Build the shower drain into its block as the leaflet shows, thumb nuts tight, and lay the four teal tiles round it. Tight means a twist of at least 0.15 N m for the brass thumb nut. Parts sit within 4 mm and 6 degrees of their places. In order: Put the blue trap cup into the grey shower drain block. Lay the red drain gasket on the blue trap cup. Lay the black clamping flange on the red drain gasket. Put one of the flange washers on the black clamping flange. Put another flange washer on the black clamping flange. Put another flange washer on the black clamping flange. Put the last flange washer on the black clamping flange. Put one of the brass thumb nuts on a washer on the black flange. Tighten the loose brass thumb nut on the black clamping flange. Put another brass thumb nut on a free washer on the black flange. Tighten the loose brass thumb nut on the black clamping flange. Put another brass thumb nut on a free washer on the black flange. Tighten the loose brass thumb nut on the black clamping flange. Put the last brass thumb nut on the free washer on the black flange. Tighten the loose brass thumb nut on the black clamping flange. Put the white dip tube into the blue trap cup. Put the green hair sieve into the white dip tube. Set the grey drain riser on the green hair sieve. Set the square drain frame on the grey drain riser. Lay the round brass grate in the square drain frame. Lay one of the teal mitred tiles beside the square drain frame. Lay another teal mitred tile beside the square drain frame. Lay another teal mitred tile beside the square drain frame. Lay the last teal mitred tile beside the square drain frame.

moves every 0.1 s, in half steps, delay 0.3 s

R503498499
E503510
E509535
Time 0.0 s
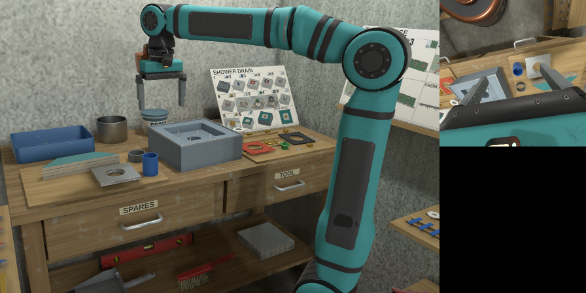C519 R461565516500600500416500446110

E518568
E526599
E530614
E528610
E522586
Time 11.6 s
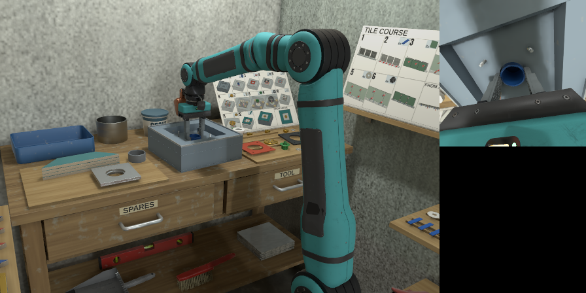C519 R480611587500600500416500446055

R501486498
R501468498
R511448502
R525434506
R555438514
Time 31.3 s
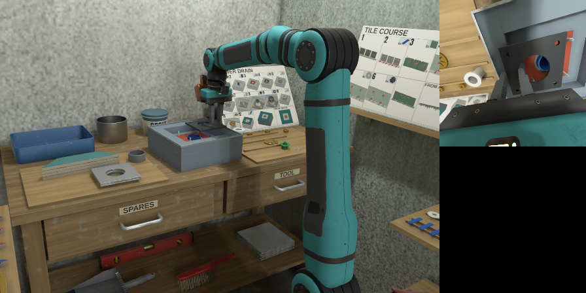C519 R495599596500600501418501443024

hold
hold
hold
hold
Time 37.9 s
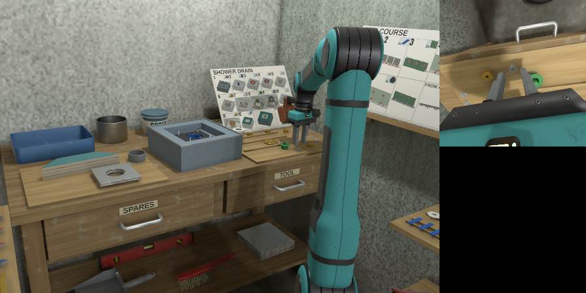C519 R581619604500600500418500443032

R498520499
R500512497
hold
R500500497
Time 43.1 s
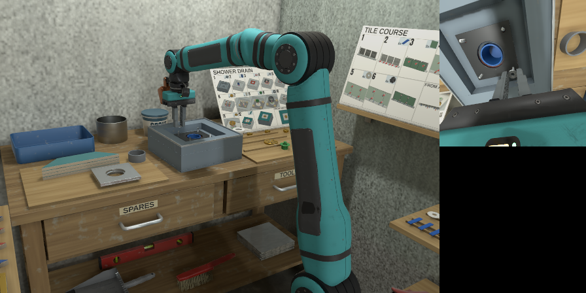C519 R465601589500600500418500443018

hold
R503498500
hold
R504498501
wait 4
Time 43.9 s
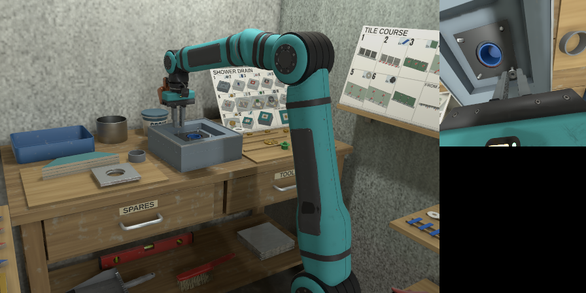C519 R465601590500600500418500443018

R501508498
R501518498
R501524498
R501522498
R501518498
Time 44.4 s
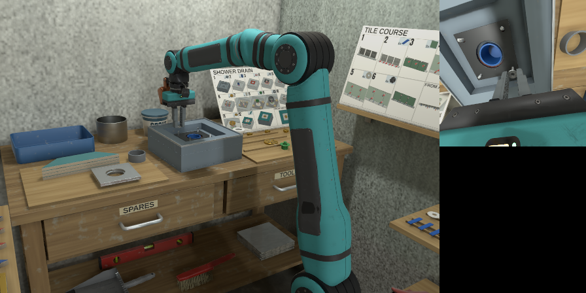C519 R465602590500600500418500443018

R501516498
R501518498
R501518498
hold
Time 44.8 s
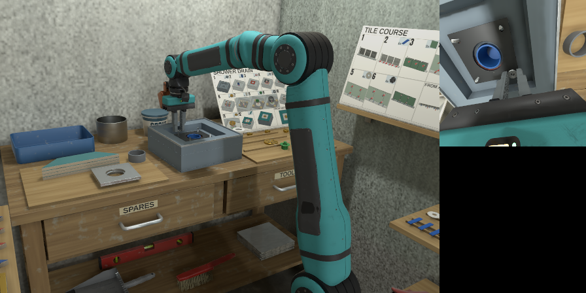C519 R465606590500600500418500443018

R501506498
hold
hold
hold
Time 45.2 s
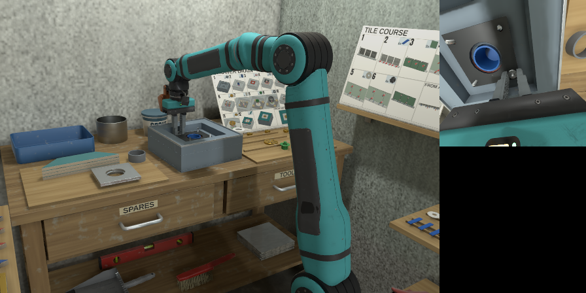C519 R465608590500600500418500443018

R501498498500500500514
hold
hold
hold
R503494500
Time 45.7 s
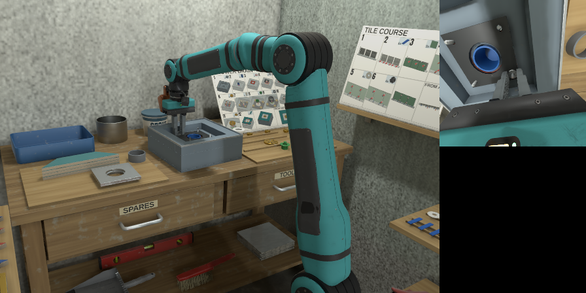C519 R465609589500600500418500443032

R503476500
R506456502
R532446510
R566448524500504500500
R603462538500506500500
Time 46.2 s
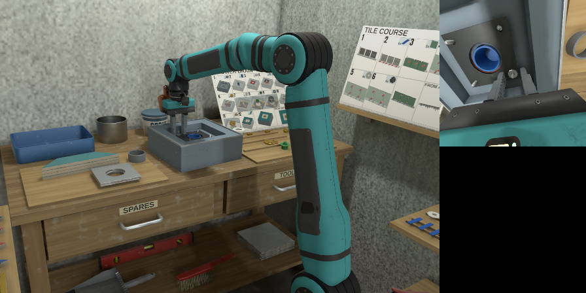C519 R465608589500600500418500443032

R625476548500508500500
R640488554501508498500
R645492556501508498500
R648496555501508498500
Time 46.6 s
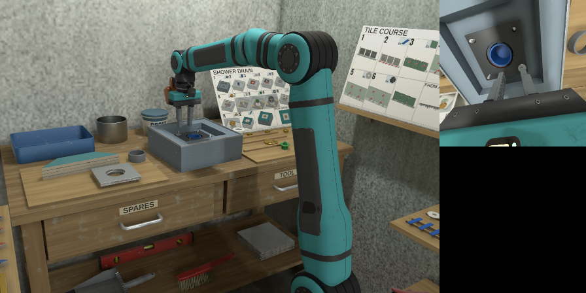C519 R475600593500600500417500444032

R647498555500510500500
R647498556500510500500
R648498556501510498500
R648498556501508498500
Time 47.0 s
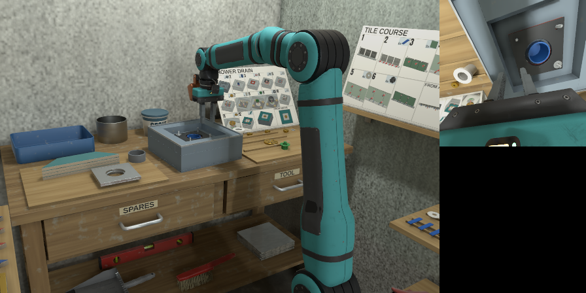C519 R497599602500600500415500448032

R648498556501508498500
R647498556501508498500
R648498554501510498500
R648498554501510498500
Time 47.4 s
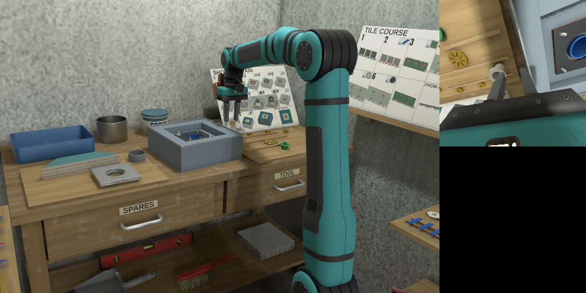C519 R520599611499600500412499452032

R646498556501510498500
R648498556501508498500
R648498556501508498500
R648498556501508498500
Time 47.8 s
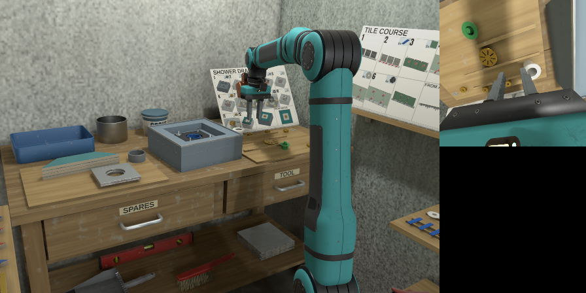C519 R542599620499600500410499457032

R646500556501510498500
R646502556501510498500
R646508554501510498500
R644522555501508498500
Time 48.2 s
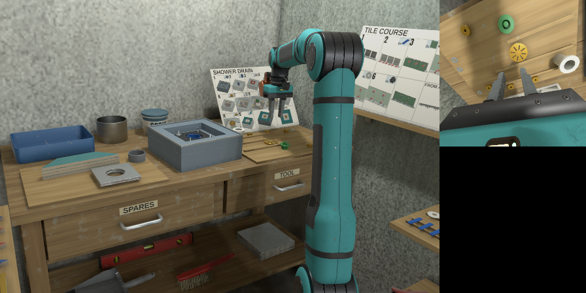C519 R565599629499600500408499461032

R637538550501508498500
R619562546501506498500
R597580537501506498500
R565584525
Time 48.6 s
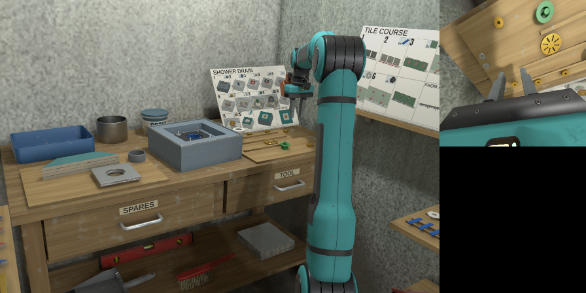C519 R587601638499600500406499466032

R538576513
R518550504
R507526498
hold
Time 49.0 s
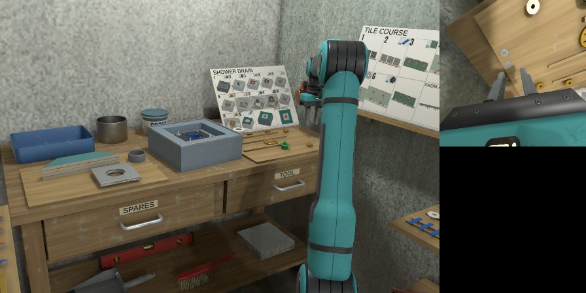C519 R601612643500600500405500468032

hold
hold
hold
hold
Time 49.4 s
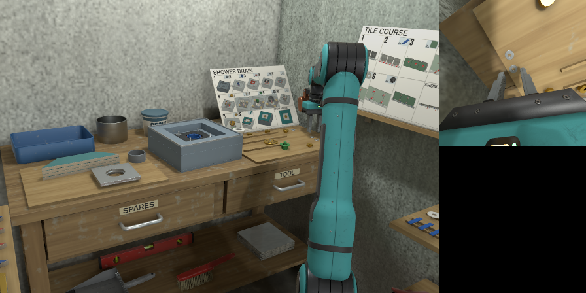C519 R604618644500600500405500469032

hold
R497496497
hold
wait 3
R499510497
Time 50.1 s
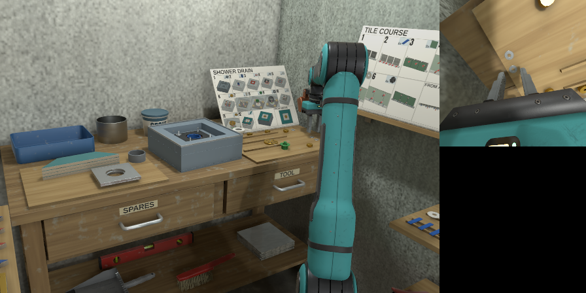C519 R603618644500600500405500469032

R499524497
R499532497
R499530497
R499520497
R499510497
hold
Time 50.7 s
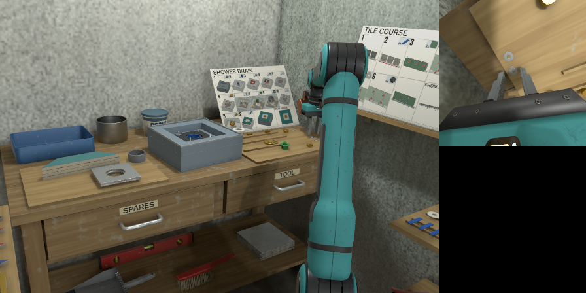C519 R603621644500600500405500469032

hold
R499498497500500500483
hold
hold
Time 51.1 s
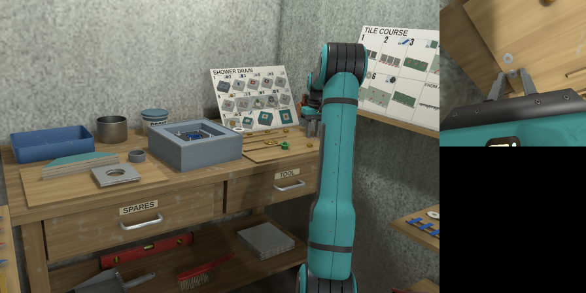C519 R603624644500600500405500469032

hold
hold
hold
R501494498
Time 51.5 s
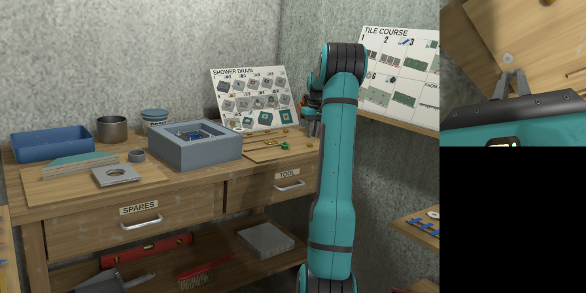C519 R603624644500600500405500469018

R501486498
R501476498
R499470497
R499468497
R499476497
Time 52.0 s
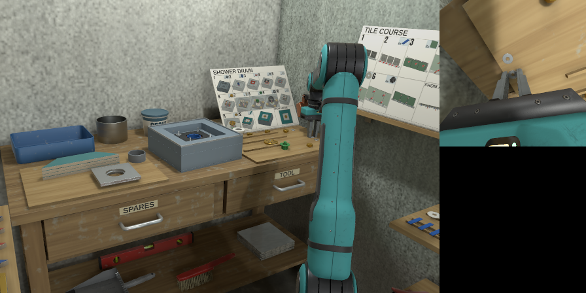C519 R603624644500600500405500469018

hold
hold
hold
hold
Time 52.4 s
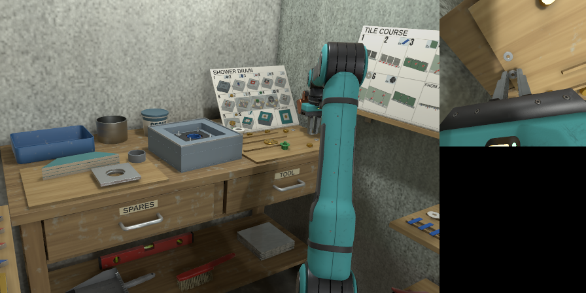C519 R603620644500600500405500469018

R497474497
R494452494
R478424484
R458410474
R430410458
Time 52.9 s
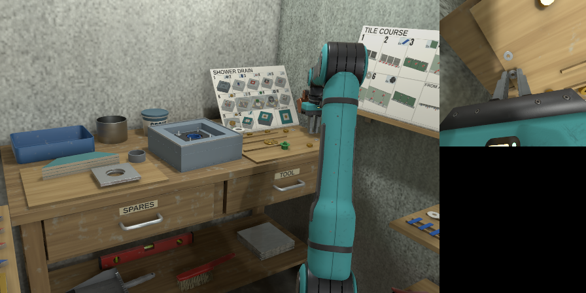C519 R603618644500600500405500469018

R407422444
R389442434
R380460429
R375476427
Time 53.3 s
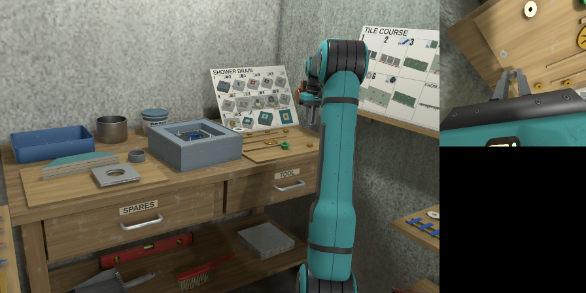C519 R596606640500600500405500469018

R371488426
R371492424
R371494424
R372496422
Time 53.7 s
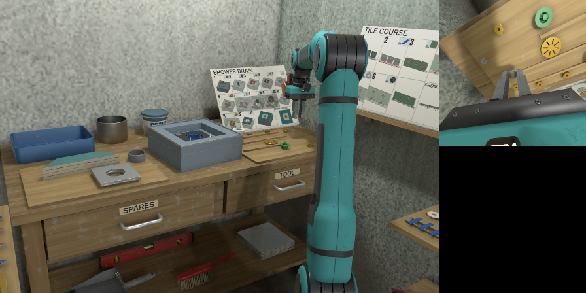C519 R578600630501600500405501469018

R371496424
R371498424
R371498424
R371498424
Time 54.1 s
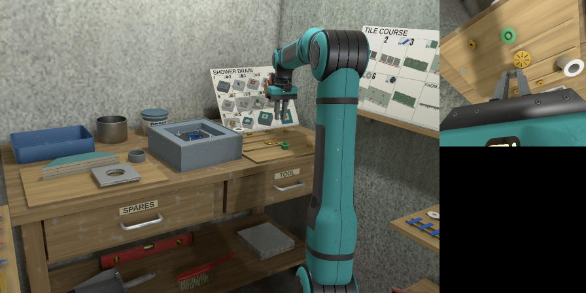C519 R558600618501600500405501469018

R371498424
R371496424
R371498424
R371496424
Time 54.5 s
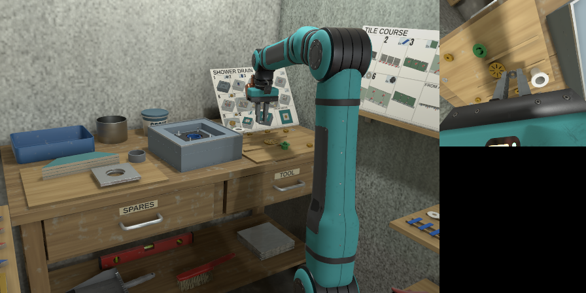C519 R538600607501600500405501469018

R371498424
R371498424
R371498424
R371498426
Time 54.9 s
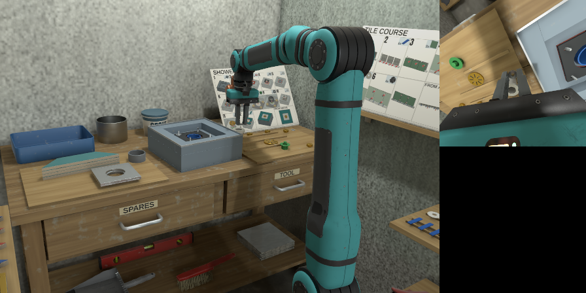C519 R518599595501600500405501469018

R371498426
R378500430
R387502433
R408504447
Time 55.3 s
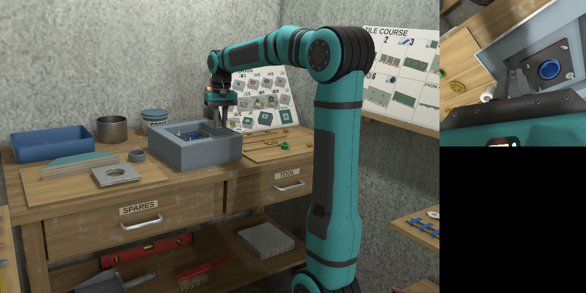C519 R501600585501600500405501469018

R430506458
R458504475
R477502486
hold
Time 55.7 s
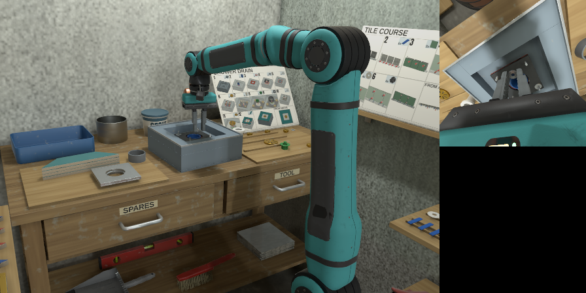C519 R483600575501600500405501469018

hold
hold
hold
hold
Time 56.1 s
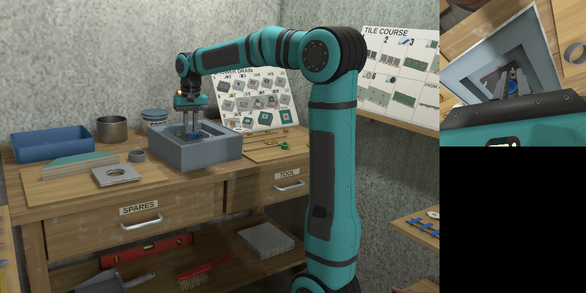C519 R477601572500600500405500469018

hold
R504498499
hold
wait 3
R500508500
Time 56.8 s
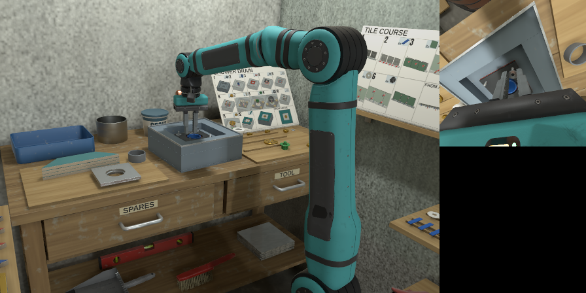C519 R478601572500600500405500469018

R500518500
R501524498
R501522498
R501520498
R503518499
R503518499
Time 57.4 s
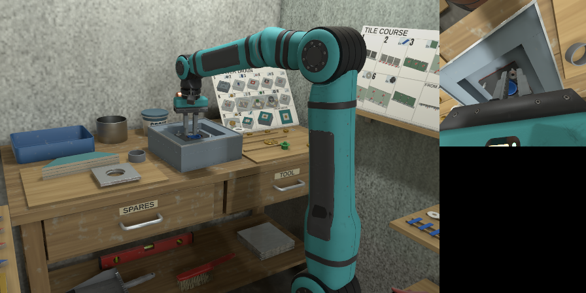C519 R478603572500600500405500469018

R503518499
hold
hold
hold
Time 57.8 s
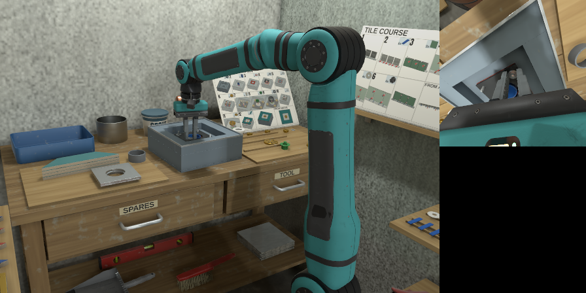C519 R478607572500600500405500469018

hold
R501498498502500501514
hold
hold
